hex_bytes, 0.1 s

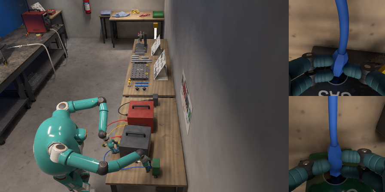R 21 1512 1010, 30 94 16, 0 -17 99, 11, tips 0 -16 130, 12 12 132, -12 12 131. L -255 1510 1179, 50 87 -4, 6 1 100, 11, tips 0 16 131, 12 -12 131, -12 -11 131. Base. Camera 1565, -1 60 80, 100 1 0

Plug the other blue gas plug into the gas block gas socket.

7F37FD802800800800FFF800800800800800800800800800800800800800800800FFF800800800800800800800800800800800800
